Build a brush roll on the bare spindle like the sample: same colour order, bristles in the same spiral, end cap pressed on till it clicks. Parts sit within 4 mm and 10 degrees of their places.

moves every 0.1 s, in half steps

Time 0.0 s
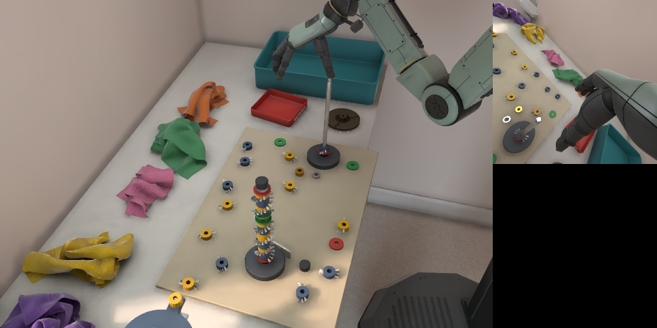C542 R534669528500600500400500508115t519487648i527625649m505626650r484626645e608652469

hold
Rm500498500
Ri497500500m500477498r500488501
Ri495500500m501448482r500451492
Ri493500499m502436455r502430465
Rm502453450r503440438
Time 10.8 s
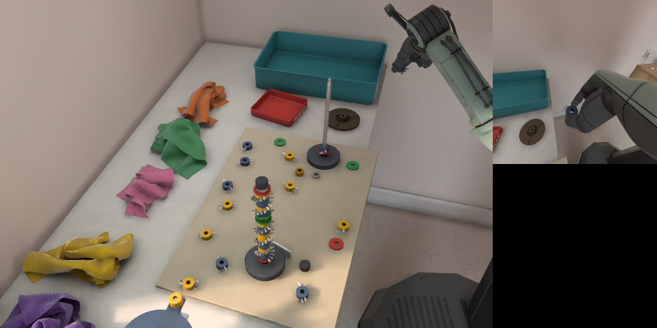C542 R600666529472588537581501559012t520533649i521574650m508554576r487551567e638659426

R526500505t502511497i502488496m500501500r499501500
Rt502510498i502490497
Rt501505499i501494499
hold
hold
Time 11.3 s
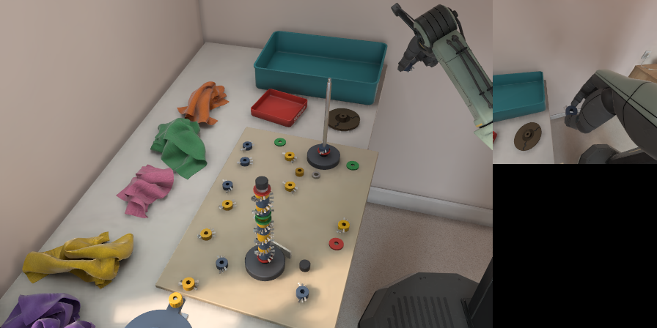C542 R603666530473588538581500558014t521532649i521575650m508554576r486552567e639659425

Rm500499501 B500500505
B500500514
B500500525
B500500534
B500500542
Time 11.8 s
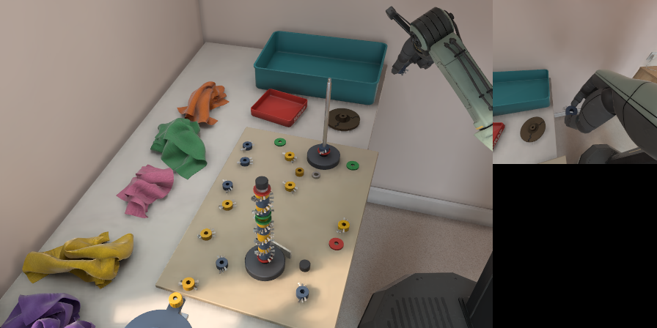C542 R599666527471588537578500563013t521532649i521575650m508553577r486552567e640659424

B500500549
R498500498 B500500555
B500500559
B500500562
B500500563
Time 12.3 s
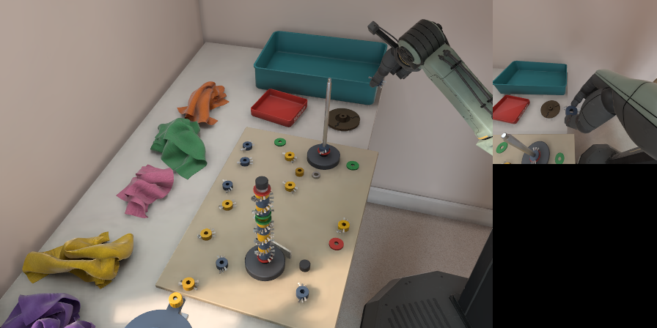C542 R579666513463588529562500579013t521532649i521575650m508553577r486552567e642659422

B500500563
B500500560
B500500556
B500500551
B500500544
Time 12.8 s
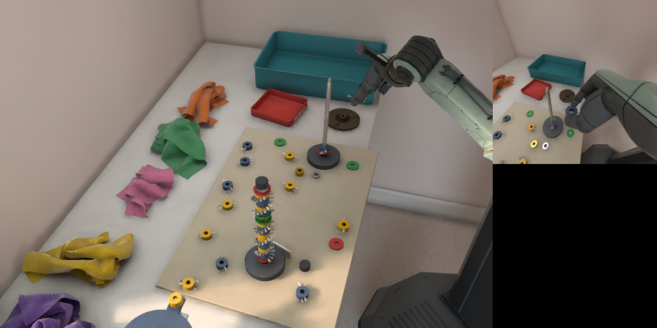C542 R563666495458588520543500590013t521532649i521575650m508553577r486552567e646659421

B500500536
R500500502 B500500527
B500500518
R502500502 B500500508
hold
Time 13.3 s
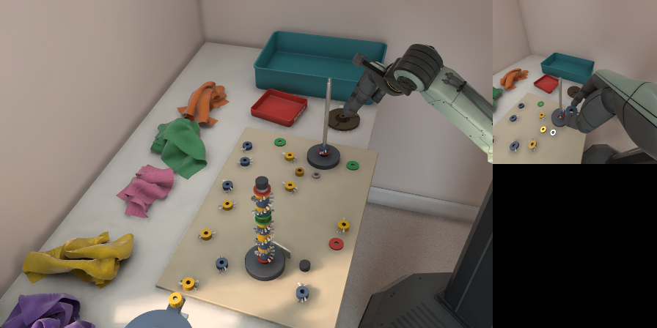C542 R558666487456588516534500594013t521532649i521575650m508553577r486552567e647659420

hold
hold
R502490518500504500500
R503480539500510500500
R499474556500516500500
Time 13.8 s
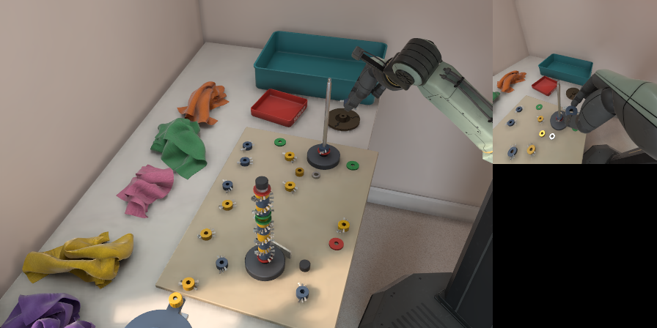C542 R559664491456588518537500593013t521532649i521575650m508553577r486552567e643660421

R495470568500518498500
R491470567500518500500
R489476557500514500500t500507498i501492497
R491482539500508500500t500506499i500493498m500501499
R495490524502504500500
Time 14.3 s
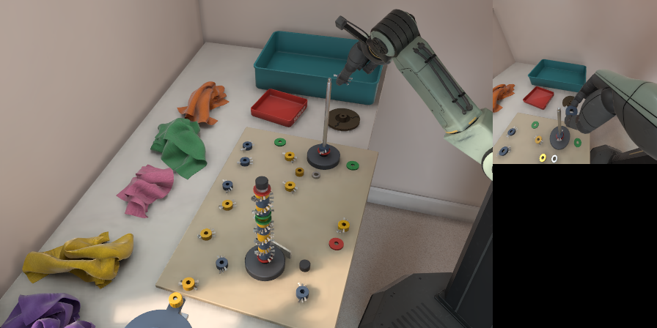C542 R556657508459588523549501587013t521531649i521574650m508554576r486552567e627660430

R498496512i501494499
R499498504i501494498m500500501
Rr500500501
hold
R500500500
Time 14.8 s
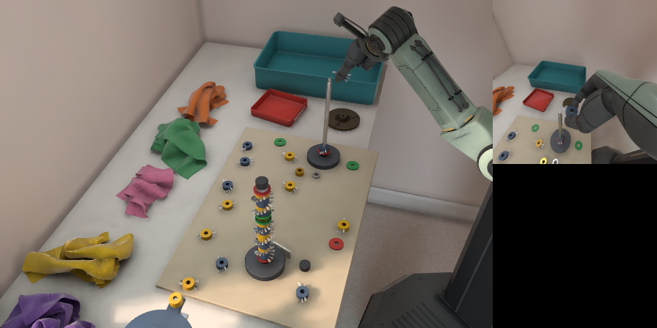C542 R556656509459588524550500587014t520531649i521574650m508554577r486552568e626660430

hold
hold
R489500505500502500500
R481500510
R476500513498502498500
R474502513
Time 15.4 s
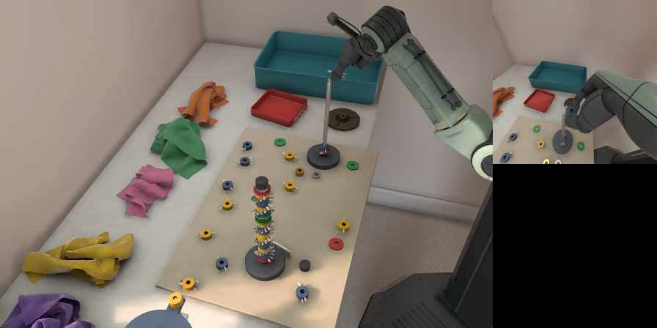C542 R553656511460588524551500586014t520531649i521574650m508554577r486552568e622659433

R481504510500502500500
R487506504
R494508501
R498510502
R500512502
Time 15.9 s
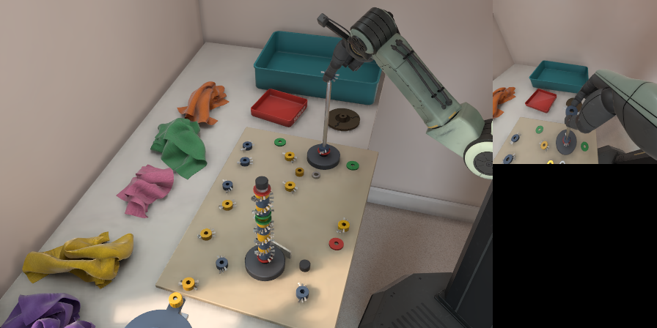C542 R549658513460589524552500585014t520531649i521574650m508554577r486552568e620659434

R500514500
R500516498
R500518498
R500528500
R500544500
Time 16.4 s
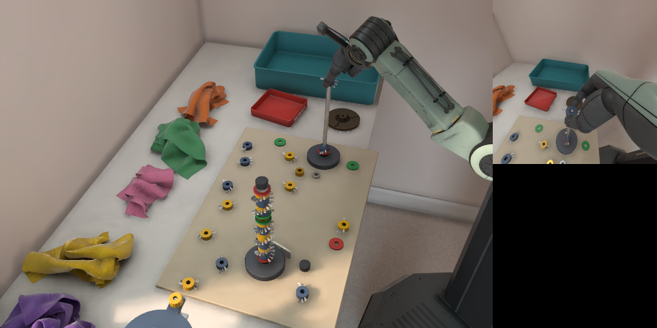C542 R549664512460589524552500585014t520531649i521574650m508554577r486552568e623659432

R502564500
R500578500
R500590500
R500596500t502508498i501493498
R500600500t502507499i501495499
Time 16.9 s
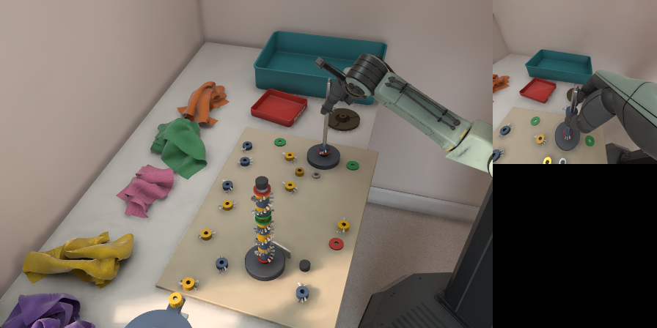C542 R549686513460589524552500585014t520531649i521574650m508554577r486552568e630660427

R500598500t502508498i501493498r500500499
R500592500t501510498i501492498m500500499
R500582500t501508498i501493498
R502568500t501506499i501494499
R502552500t501508498i501493498
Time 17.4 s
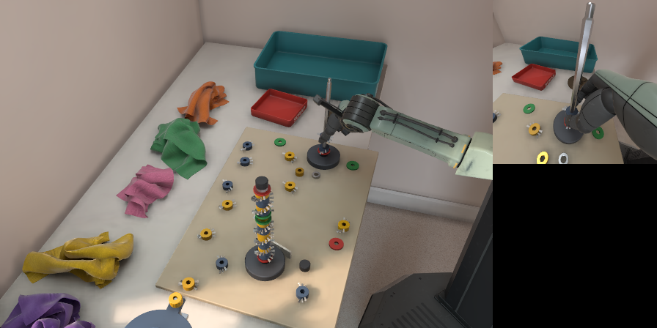C542 R549710513460589524552500585013t520532649i521574650m508554576r486552567e633660426

R500534500t501506499i501494499
R500520500
hold
Rm500500501r500500501
hold
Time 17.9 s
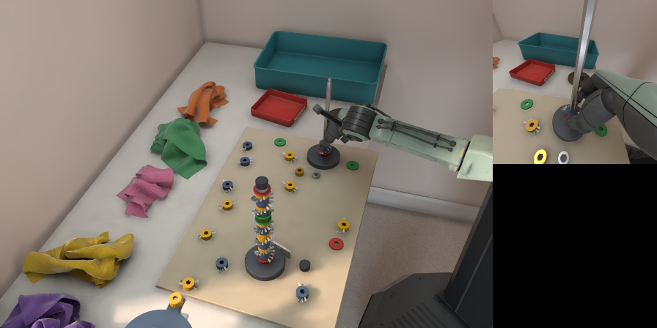C542 R549716512460588524552500585014t521531649i521574650m508554576r486552568e633660426

hold
R500502500t500503499i500497499
Rt499500500i500499500m500500499r500500499
Rt500499500i500501500
hold
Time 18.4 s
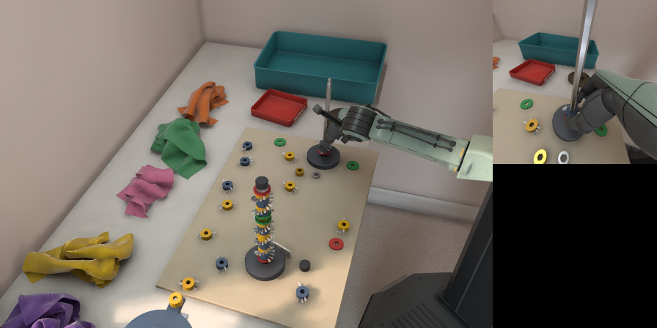C542 R549716513460588524552500585015t520530649i521575650m508554576r486552568e633660426

R500500500t500499500i500501500
R502498500i500502500
R511490493t500495500i499505500m500500501r500500501
R524480483t500493500i499511500m500500502r500498506
R538474471t500490500i499513500m500498509r501497508
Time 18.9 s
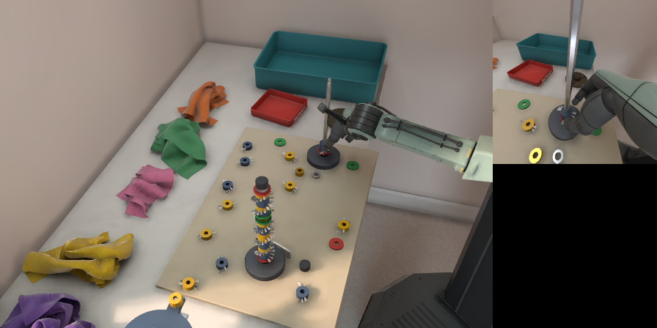C542 R553713510460589524552500585025t520524649i520584650m508554577r486550571e636660424

R544470459500498500500i499511500m500500507r501497508
R527468449500494500500m500500507r500499506
R499466443500492500500t499500500m500500506r500500504
R465464441500490500500
R435462441498490500500m499500504
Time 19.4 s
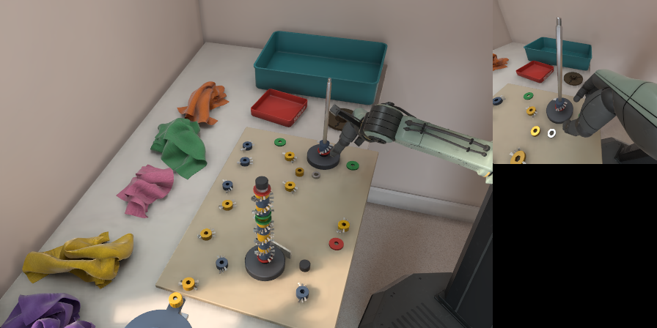C542 R554703495459588522546499589033t519520649i519592650m508552588r487548579e646659420

R416466447498490500500t500501500r500500501
R409470452498488500500m500500501
R405472457498488500500
R402474461498490500500
R400476463498490500500
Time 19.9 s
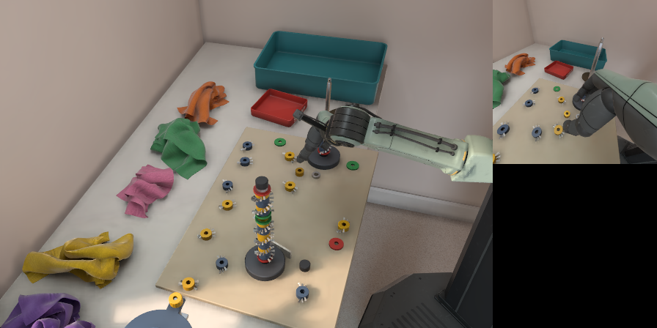C542 R528695482458589518538500593033t519520649i520592650m508553590r487548580e630660426

R398478464500490500500
R399480467500490500500
R401482467498488500500
R401484467498488500500
R402484465500490500500
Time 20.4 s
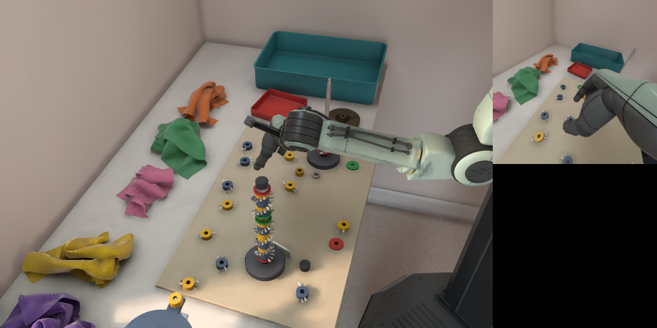C542 R500691472457589513529499596033t519520649i520592650m508553590r487548580e607657428

R402486463500490502500
R402490461498488502500
R405492457498488502500
R407494454500488502500
R412500444500486502500
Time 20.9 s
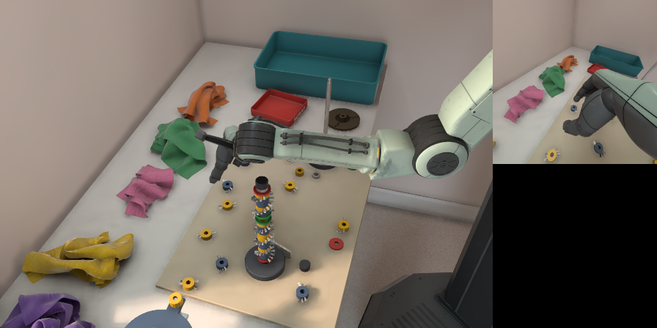C542 R474688460455589509519500598033t519520649i520592650m508553590r487548580e585648425

R420508435500484502500
R433516423499484504500
R449522415499484506500
R466530409501484508500
R482538405501482508500
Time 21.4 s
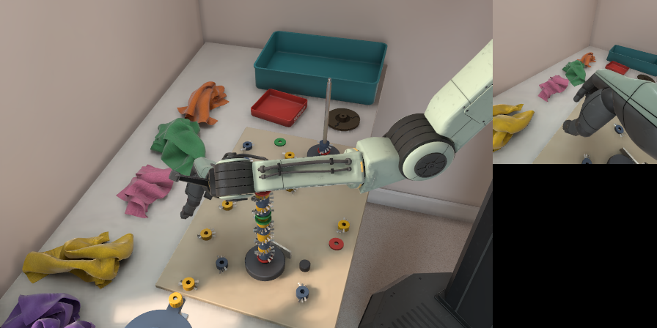C542 R459694436451587502504499600033t519520649i520592650m508553590r487548580e575641418

R494546404499482508500
R504552408499482508500
R509558412499482508500
R510564421497480508500
R508570437497478508500
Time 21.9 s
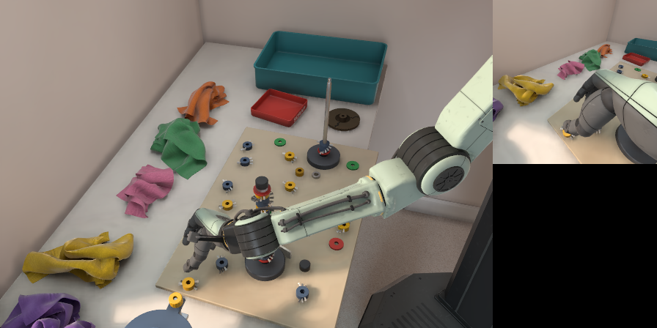C542 R460710412445583492486500599033t519520649i520592650m508553590r487548580e579643410

R504572454497478508500
R501562478499482506500
R497546496499486504500
R496524501498492502500
R500508502
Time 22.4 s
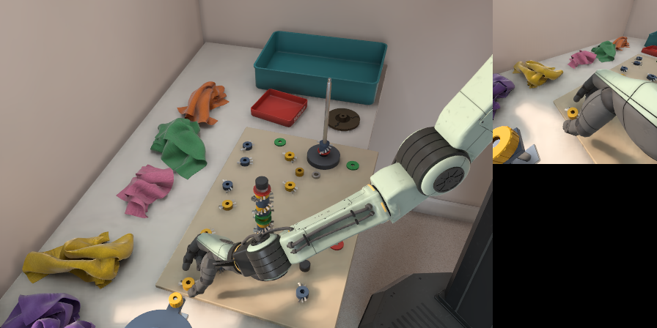C542 R460722407444581484473500596033t519520649i520592650m508553590r487548580e578643409

hold
hold
hold
hold
R497508504t500504500i500495500
R495514507t500505500i500494500
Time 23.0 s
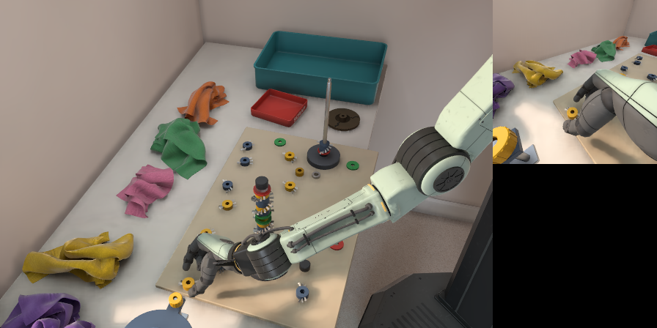C542 R460723407444581484473500596032t519521649i520591650m508553590r487548580e578643409

R495518509t500505500i500494500
R497520508t500505500i500493500
R499518504t500504500i501493500
R500514502t500504500i501493500
Rt500505500i501493500
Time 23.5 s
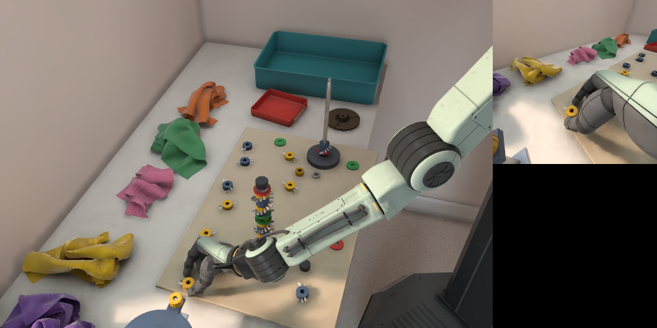C542 R459728409443581484473500596020t520528649i520580651m508553590r487548580e573639409

Rt500505500i501493500
Rt500506500i501493500
Rt499506500
Rt500506498i500495498
Rt500511497i501490496m500500497r500500497
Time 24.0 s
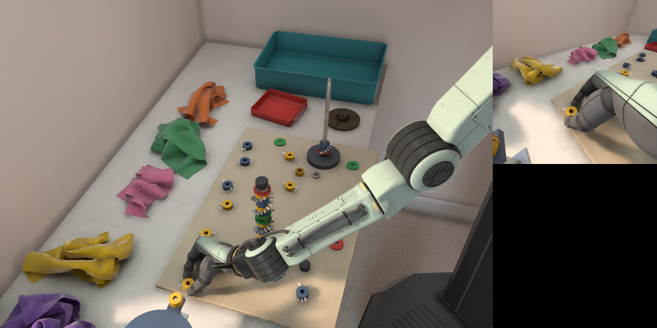C542 R459728409444581484473501596014t520530650i521574651m508553590r487548580e573639409

Rt501517495i502485494m500499496r500500496
R500500500t501518495
R500486500i502486496m500500496r500500497
R500468500t501514497i502488497m500500496r500500497
R500446502502502502500t501509498i501492498m500500496r500500497
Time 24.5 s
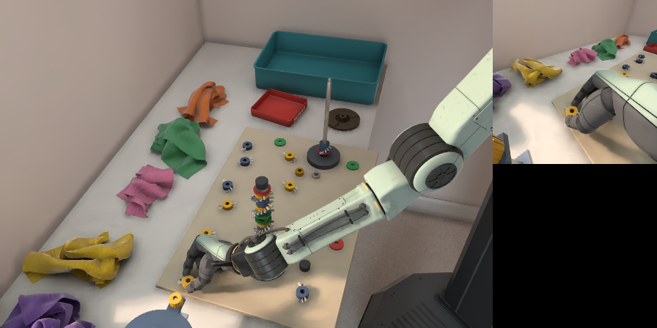C542 R458725409444581484473500596012t519532648i521574650m508552584r487549574e576641410

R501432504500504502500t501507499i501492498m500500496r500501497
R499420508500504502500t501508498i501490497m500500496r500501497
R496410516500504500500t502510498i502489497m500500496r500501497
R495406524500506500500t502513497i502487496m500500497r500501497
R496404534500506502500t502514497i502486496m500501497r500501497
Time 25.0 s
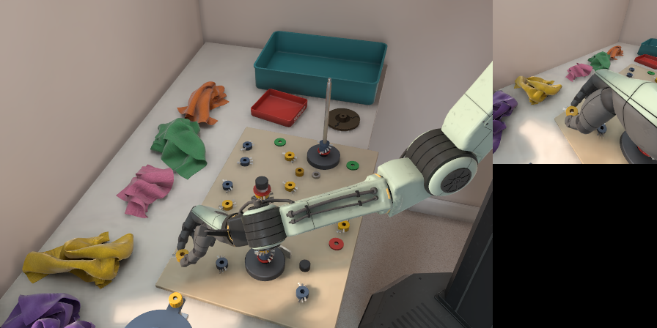C542 R458702413442581487478500597013t519531648i521574650m508552578r487550570e584647413

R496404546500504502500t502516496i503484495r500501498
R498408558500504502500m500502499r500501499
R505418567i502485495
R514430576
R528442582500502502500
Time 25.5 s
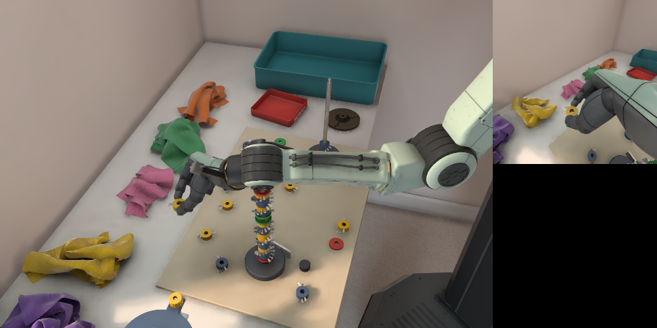C542 R459678429441580488480500598013t519532648i521574650m508554576r486551568e586649419

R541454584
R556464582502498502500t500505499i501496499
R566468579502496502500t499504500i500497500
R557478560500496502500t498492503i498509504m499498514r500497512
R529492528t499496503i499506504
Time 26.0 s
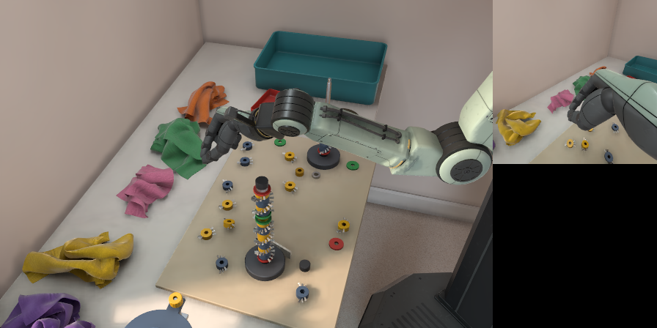C542 R474668451440579486478500598000t520544646i523562648m508553579r487550570e599654427

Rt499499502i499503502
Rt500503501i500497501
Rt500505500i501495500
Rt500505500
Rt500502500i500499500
